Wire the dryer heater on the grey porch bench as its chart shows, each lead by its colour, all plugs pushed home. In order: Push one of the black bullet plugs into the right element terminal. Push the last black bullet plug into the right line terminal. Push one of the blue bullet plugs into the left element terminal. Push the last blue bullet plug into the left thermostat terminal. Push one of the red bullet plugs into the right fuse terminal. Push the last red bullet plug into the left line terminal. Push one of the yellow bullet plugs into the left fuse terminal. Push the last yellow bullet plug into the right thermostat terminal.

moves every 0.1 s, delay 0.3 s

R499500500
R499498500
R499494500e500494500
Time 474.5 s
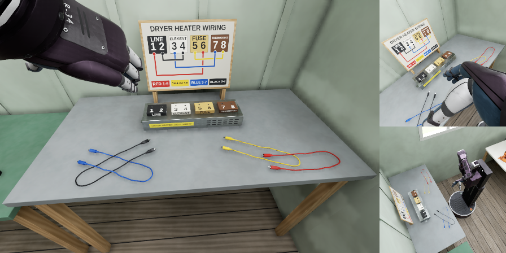C542 R468519301442563552579527556081t513490603i518589604m503590605r489590602l476588586e539477256 E497542

R499488500e500487500
R499481500e500480500
R499477500e500478500
R499471500e501477500
R500473500e501477500
R500476500e500477500
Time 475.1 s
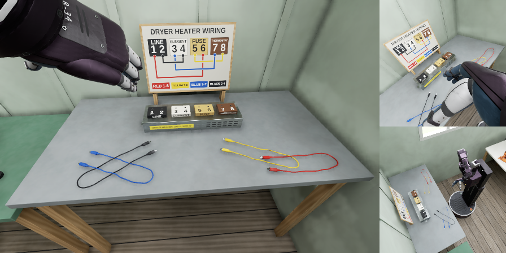C542 R467518301442563552579527556081t513490603i518589604m503590605r489590602l476588586e539476256 E497542

R499478500e500477500
R499477500e500477500
R499477500e500477500
R499477500e500477500
R499477500e500477500
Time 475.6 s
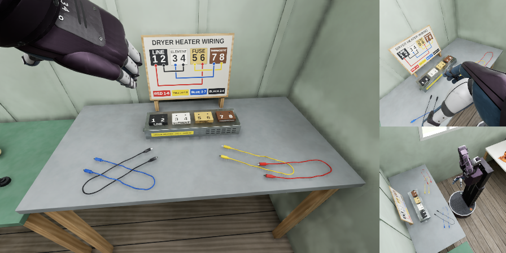C542 R468517301442563552579527556081t513490603i518589604m503590605r489590602l476588586e539476256 E497542

R499477500e500477500
R499478500e500477500
R499477500e500477500
R499479500e500477500
R499478500e500477500
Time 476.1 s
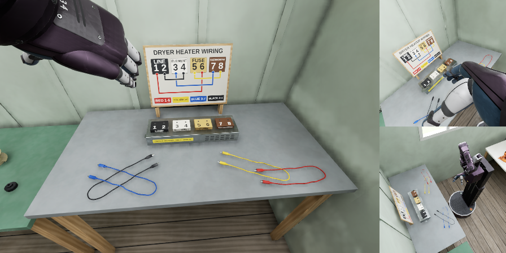C542 R468517301442563552579527556081t513490603i518589604m503590605r489590602l476588586e539476256 E497542

R499477500e500477500
R499478500e500477500
R499483500e500477500
R500489500e499483500
hold
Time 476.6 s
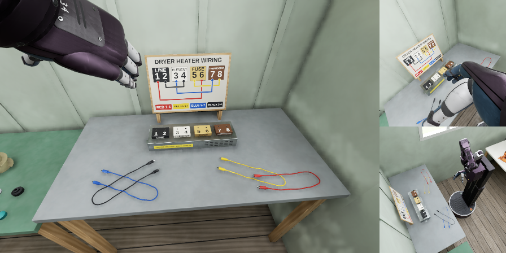C542 R467517301442563552579527556081t513490603i518589604m503590605r489590602l476588586e539476256 E497542

hold
R499500500
hold
hold
B501501500
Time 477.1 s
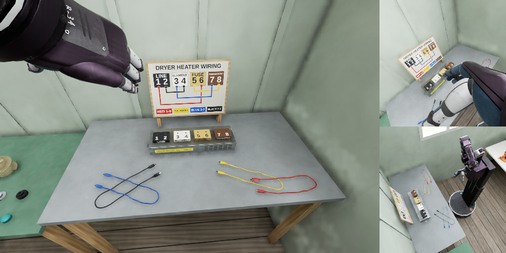C542 R468519301442563552579527556081t513490603i518589604m503590605r489590602l476588586e539477256 E497542

B504507500
B511516500
B518526501
B525536501
B530544501
B535551501
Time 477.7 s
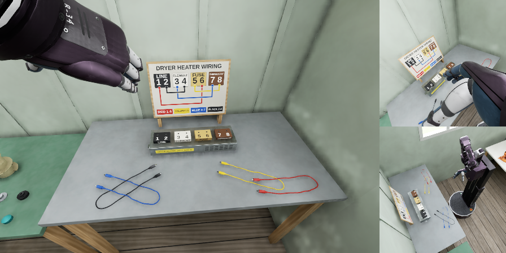C542 R467518301442563552579527556081t513490603i518589604m503590605r489590602l476588586e535477258 E497542

B537555501
B539557501
B539557501
B538555501
B535551501
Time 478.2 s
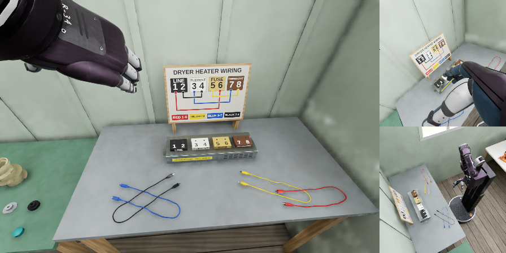C542 R467519301442563552579527556081t513490603i518589604m503590605r489590602l476588586e536477258 E497542

B530544501
B525537501
B519528501
B512518501
B505508500
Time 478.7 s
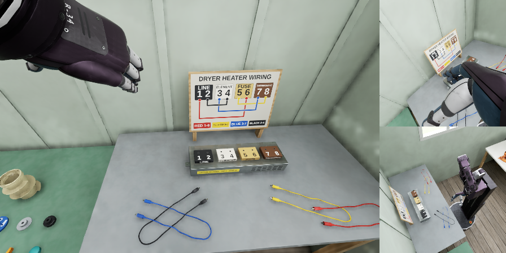C542 R468519301442563551579527555081t513490603i518589604m503590605r489590602l476588586e538477256 E497542

hold
hold
hold
hold
hold
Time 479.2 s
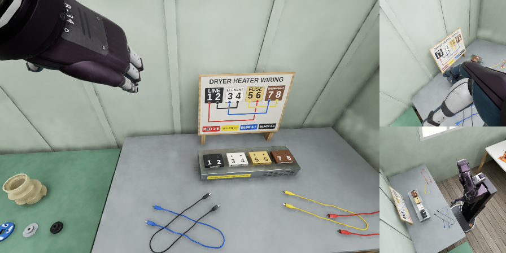C542 R468519301442563552579527556081t513490603i518589604m503590605r489590602l476588586e539477256 E497542

hold
hold
hold
Rm500499500
Ri498500500m500487500r500493501l500499501
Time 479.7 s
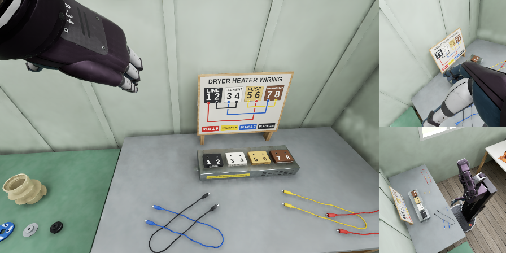C542 R468519301442563552579527556081t513490603i518589604m503590605r489590602l476588586e539477256 E497542

Ri497500500m500460488r500468497l501483506
Ri496500500m501454471r501447475l505457499
Ri497500500m502466461r502456458l506448476
Rm502486470r501479463l504466460
Rr500498480l501490468
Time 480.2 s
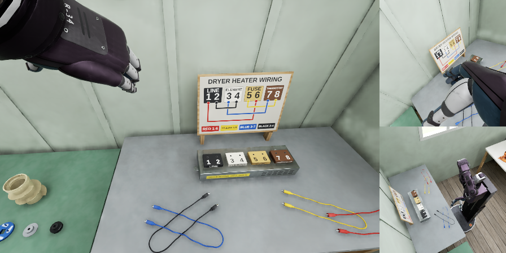C542 R468519301442563552579527556072t513490603i515589604m503560599r490567602l477576591e539477256 E497542

Rr500500492l500501485
Rm500500499r501500496l500501497
Rr501500498l500500498
R497502500499499501500r500500499
R493505499497498502500r500500499
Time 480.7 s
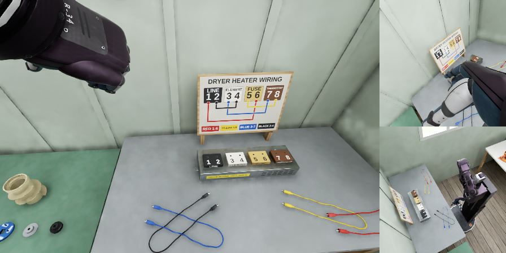C542 R468519301442563552579527556061t513489603i513589604m506537563r491534557l482533551e539477256 E497542

R488509497494496504500
R483513496491494506500
R479516494488492508500
R475518491485491510500
R471519488483490513500
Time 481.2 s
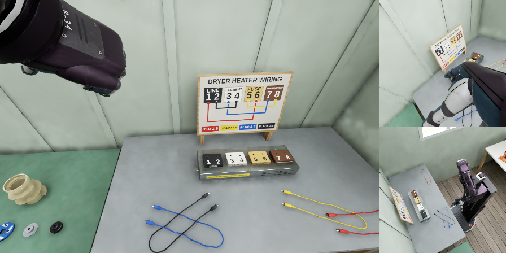C542 R464521300438563546576533557061t513489603i513589604m505537563r492534556l482533550e538478260 E497542

R468519484480490515500
R466517481477489517500
R464513477474489520500
R463507475471489523500
R463501473468490525500
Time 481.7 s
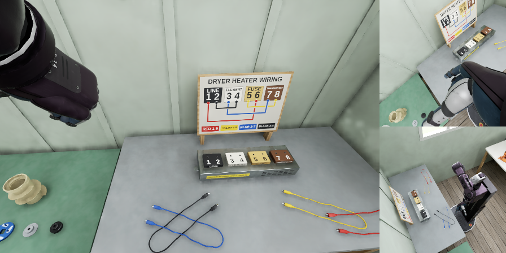C542 R451530293421558518557562554061t513489603i513589604m505537563r492534556l482533550e537484273 E497542

R464492474465491527500
R467483478462493529500
R471474484459495530500
R477466493457498531500
R483459505454500533500
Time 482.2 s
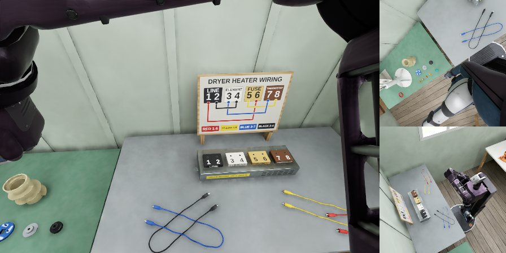C542 R433529279404521482518597517061t513489603i513589604m505537563r492534556l482533550e536499292 E497542

R491452516451502535500
R501445524447503538500
R513440526445504539500
R524443529446505538500e494557513
R533453534448507534500e493552508
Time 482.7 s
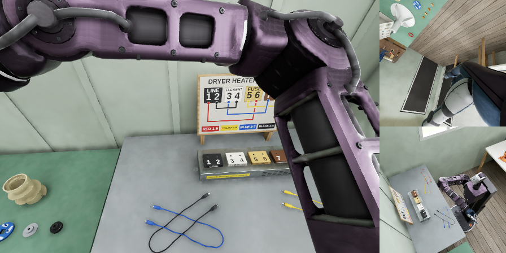C542 R424508280411456491468577445061t513489603i513589604m505537563r492534556l482533550e534527308 E497542

R537469545448510528500e492552505
R540489554447512522500e490550501
R539511559446513515500e490548498
R537532558446513508500e492548496
R534550551448512502500e492546493
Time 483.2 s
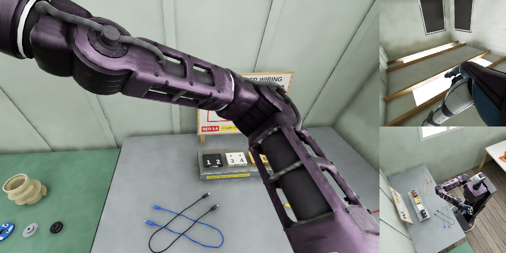C542 R439486301447436555439483422061t513489603i513589604m505537563r492534556l482533550e532551312 E497542

R531572544448511495500e493549490
R526601541447510486500e497555485
R517632541449509479500e503563478
R508650538455509476500e509566471
R506655529460509478500e512563466
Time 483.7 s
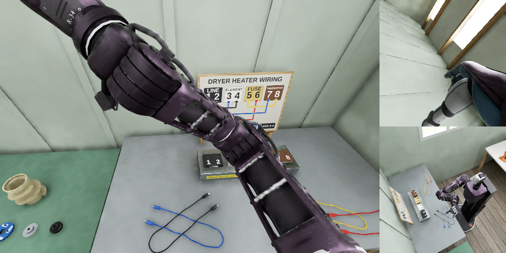C542 R456510329467505594429433479061t513489603i513589604m505537563r492534556l482533550e529575308 E497542

R510651515463510481500e513558461
R516639500466511485500e513551459
R522621489472512489500e512544457
R531600487478514492500e512539456
R539573491486517494500e510533456
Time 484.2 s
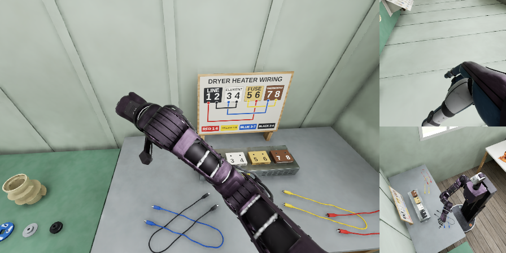C542 R463584342495573568411465530061t513489603i513589604m505537563r492534556l482533550e535605290 E497542

R547553497493519495500e508528458
R551539500498520495500e507523460
R554531500500519494500e507519462
R553525498500518493500e506514465
R550523495500516492500e505512468
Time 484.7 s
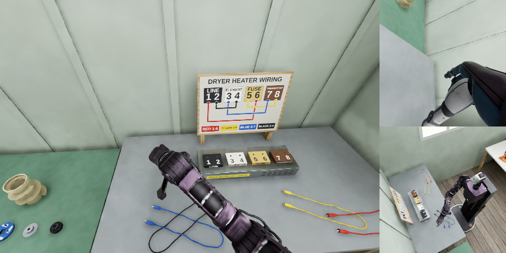C542 R482626338518589542421487560061t513489603i513589604m505537563r492534556l482533550e541621269 E497542

R545519493500514493500e504509472
R539516493500512493500e503507475
R533512493500510493500e503505480
R525510493500508494500e502504485
R517507495500505496500e502503489
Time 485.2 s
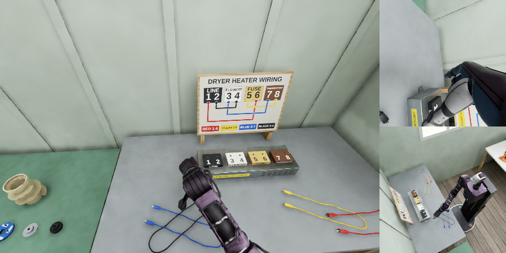C542 R507638336538586534439496579061t513489603i513589604m505537563r492534556l482533550e544627254 E497542

R510504497500503497500
hold
hold
hold
hold
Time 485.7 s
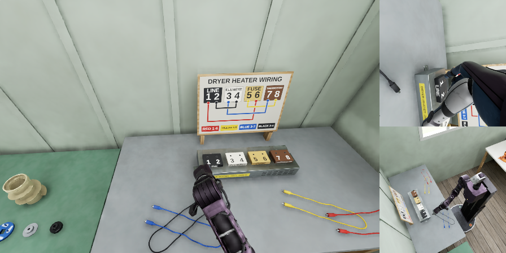C542 R518642333547583529447500585061t513489603i513589604m505537563r492534556l482533550e545628250 E497542

hold
R498500499
hold
hold
R499499500
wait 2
R499504500t500505501i500495501
R498508500t500512501i500489501
R499511501t500514501i500485501
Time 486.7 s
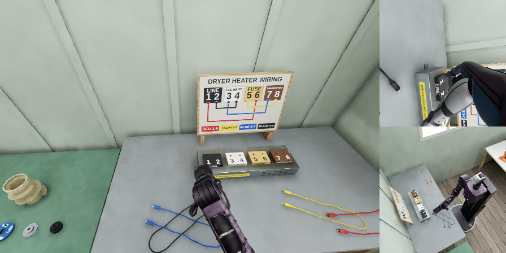C542 R518642333548583529447500585061t513489603i513589604m505537563r492534556l482533550e545628250 E497542

R499511501t500512500i500487500
R499511501t500512500i500487500
R499511500500500501500t500512500i500488500
R499511500t500512500i500488500
R499511500t500510500i500495500
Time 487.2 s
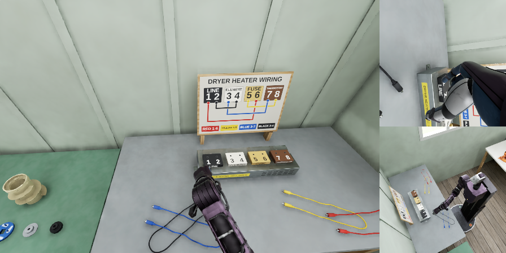C542 R517646333548583529447500585036t513505605i513571605m505537563r492534556l482533550e545628248 E497542

R499510500t500507500i500495500
R499510500t500503499i500494499
R499510500t501515495i502480494m500500498r500500498l501500499
R499510500t500507498i500494498m500500499r500500499l501500500
R499511500t501516496i502489496m500500498r500500498l500500498
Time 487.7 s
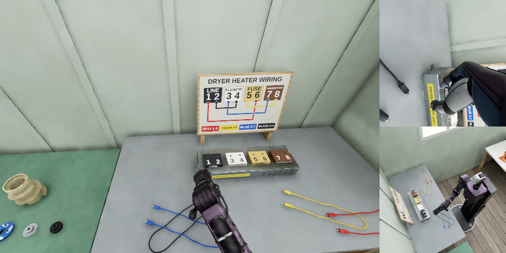C542 R517652334547583529447500585014t513521605i513558605m505537563r492534556l482533550e545628247 E497542

R499510500t499493503i498511504m500500501r500500501l500500501e507499501
R499509500e510498503
R499508500i498510503e511498504
R499507500e508499504
R499506500t500498500e508499504
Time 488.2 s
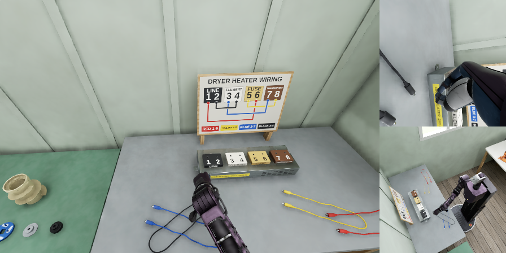C542 R517657334547583529447500585001t513529603i513550604m505537561r492534555l482533549e547628247 E497542

R499505500e507499504
R499506499e507498504
R499506499e507498504
R499506500e507498504
hold
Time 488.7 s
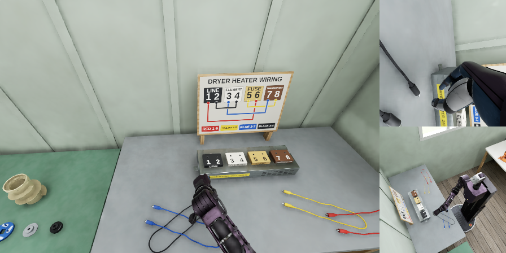C542 R517660334547583529447500585012t512522605i512556606m505537562r492534555l482533550e551627249 E497542

hold
hold
R497507498503499494500e500500501
R494513496507499488500e498500501
R493517495509499485500e493501499
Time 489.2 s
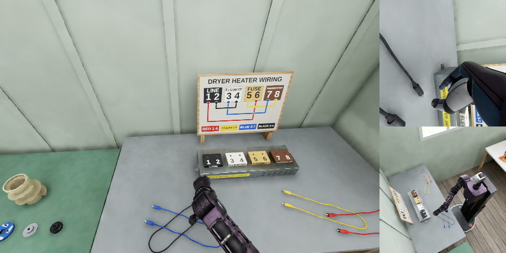C542 R517662334547583529447500585012t512522605i512556606m505537562r492534555l482533550e552627250 E497542

R493517495509499485500
R494518496508499486500
R494518496507499488500
R496516498505499492500
R498513499
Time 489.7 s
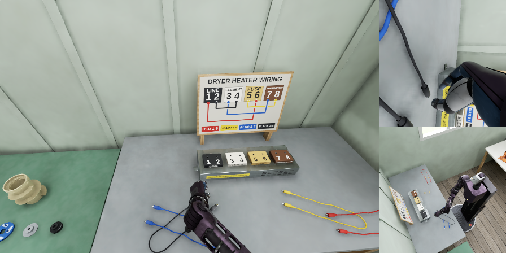C542 R516669332562568539446500584012t512522605i512556606m505537562r492534555l482533550e548627250 E497542

R499507500
hold
hold
Rt501506500i501494500
hold
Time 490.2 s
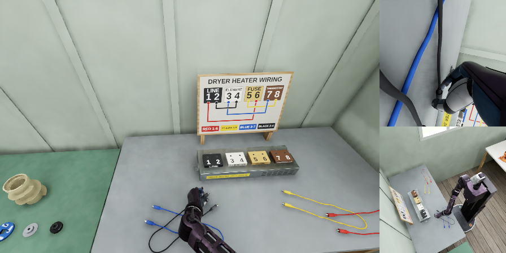C542 R515674332567560544445500584012t512522605i512556606m505537562r492534555l482533550e545628250 E497542

Ri501493500
Rt500505500i501492499
Rt500505500i501491499
Rt500503500
Rt501504498i502492497
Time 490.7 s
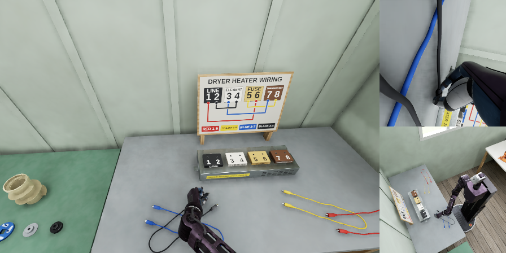C542 R515674332567560544445500584004t512528605i513552606m505537562r492534555l482533550e545628250 E497542

Rt501509496i502488495m500500498r500500498l500500498
Rt502513495i503485494m500500497
Rr500500497l501500498
Rm500500497l501501498
Rr500500498
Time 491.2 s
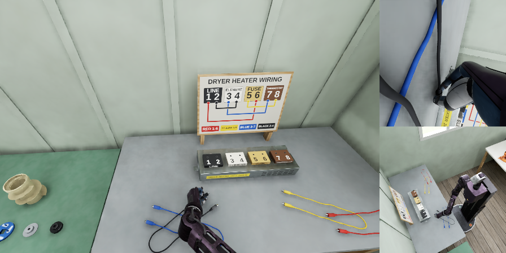C542 R515674332567560544445500584002t513529604i513550606m505537561r492534554l482533549e545628250 E497542

Rm500500497r500500498l500500498
hold
Rm500500497r500500498l500500498
hold
Rm500500498r500500498l500500498
R506495501499501503500
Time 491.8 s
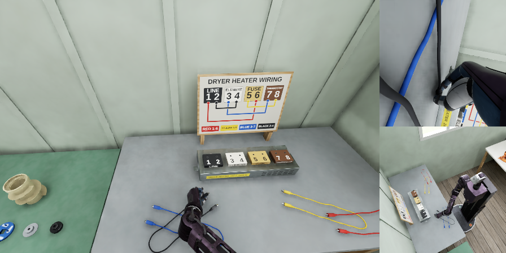C542 R515674332567560544445500584002t513529604i514550606m506537556r492534550l482533545e545628250 E497542

R514486504499504508500m500501498r500501498l500501499
R520479507499506513500t501510497i501488496
R520478508499508517500t501506499i500492498
R519479507499509518500t501505499i500493498m500500501r499501500
R519479507499510519500m500499502r499501501l500500501
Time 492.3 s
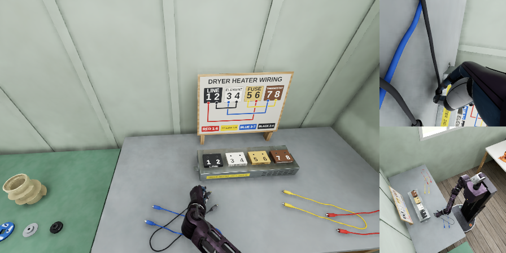C542 R519670333563567540449496586002t513529604i514549606m506538553r492534548l482534543e550627249 E497542

R519480507499510519500t501507498m500499503
R519480509499509519500i501494498r500500501l500500501
R519481510499509519500r500500501
R519482511499509518500e515495506
R519483512499510518500e514495507
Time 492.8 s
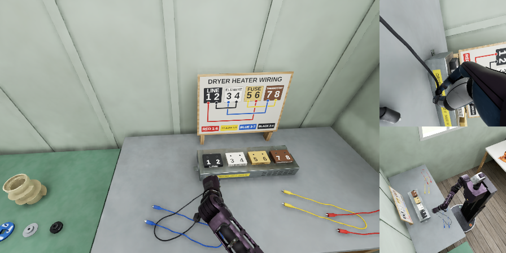C542 R528660337544585530467484593003t513528605i513549606m506537555r491535549l482535544e557626248 E497542

R520484514499510519500
R519485514499510519500
R519485515500509519500
R519486515500509519500
R519488516499509519500
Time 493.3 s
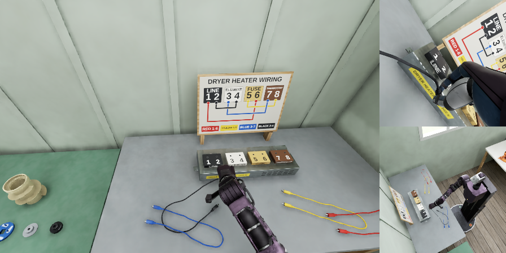C542 R537653343518596523488479597003t513528605i513550606m506537556r491535549l482535545e563624251 E497542

R519489517499509519500
R518489518499509518500
R518489518499510519500
R518490517499510519500
R518492518499509519500
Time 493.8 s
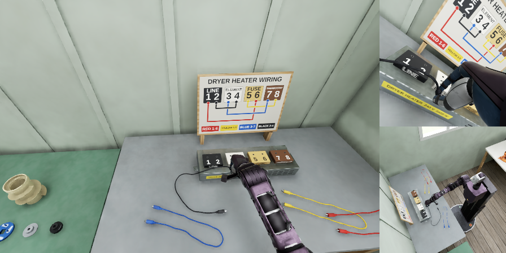C542 R545647351490597520510481598003t513528605i513550606m506537556r491535549l482535545e567621256 E497542

R518493519500509519500
R518495520499509518500
R517496520499510518500
R515500521499510518500
R512505521500509518500
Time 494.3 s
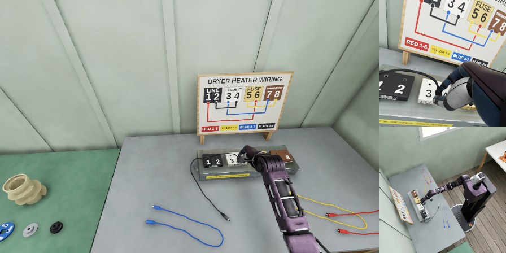C542 R554643361463590522531489595003t513528605i513550606m506537556r491535549l482535545e568619263 E497542

R509509521500506512500
R507511519500503505500t501508497i501491497
R503507513t501510497i501490497m500500499r500500499
R501503505t501511497i502489497l500500499
Rt501509497i502490497m500501498r500501498
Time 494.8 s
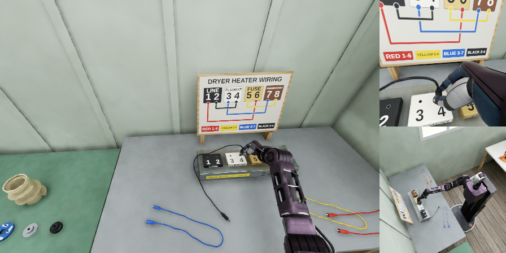C542 R559645371445579526543500590002t513528604i513549606m506537556r491535549l482535545e567615271 E497542

Rt501506498i501493498r500501499
R499499499m500500501l501500500
Rr500499501l501500501
Ri501494498r500499502
R499500500502500504500
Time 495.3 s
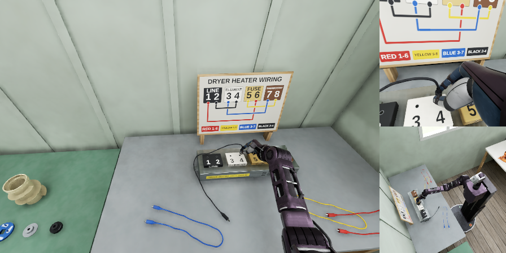C542 R559646373445580526543500590003t513528604i513549606m506538554r491536548l482535544e566614273 E497542

R499501500503500508500
R500503500503500507500
R499503500
R499504499
R498504499500499500500
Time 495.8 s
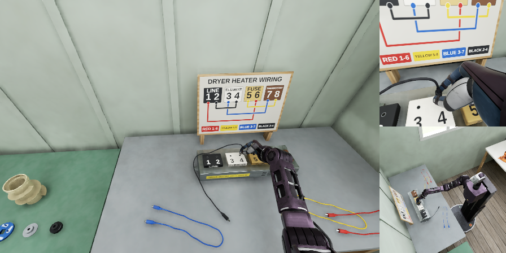C542 R559647373440575529543500590003t513528604i513549606m506537555r492535550l482535545e566614273 E497542

R499503499
hold
hold
hold
hold
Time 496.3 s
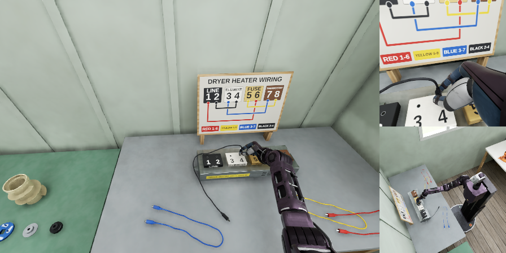C542 R559649373439574528542500591003t513528604i513549606m506537555r492535550l482535545e566614273 E497542

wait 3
R500501498501500500500
R500503498502500500500t501509497i501491497
R499504498502500500500t501510497i501490497m500500499r500501499l500500499
R498504498502500500500t501511497i502489496m500500498r500501498
Rt501513496i502487495
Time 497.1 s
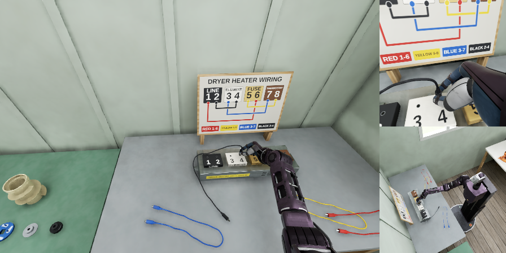C542 R559649373439574529542499591002t513528604i513549606m506537555r492535550l482535545e566614272 E497542

R499503498t502515495i503485494l500501499
Rt502517494i503484494r500500499
Rt502519493i503483493
Rt502520492i502481492
Ri500480491m500501499
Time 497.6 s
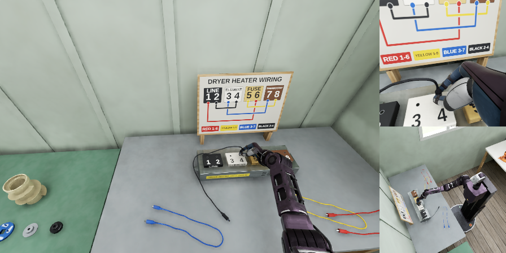C542 R559650373439573531542497591001t513529604i514548606m506537554r492536548l482535543e566615272 E497542

R499501500t503519492
hold
R499502500499500501500t504522491i502477489
R499503500498500502500t504524489i502475487
R500506501497500503500t504525489i503474487
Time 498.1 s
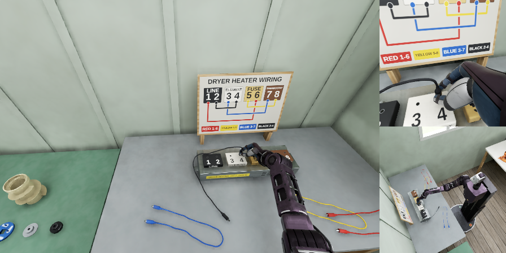C542 R559650373439573531542497591001t513530604i516549606m506538553r492536547l482535543e566615272 E497542

R500508500t504525488i505475487
R499509499
R499510498500500501500t502525489
R498511497
hold
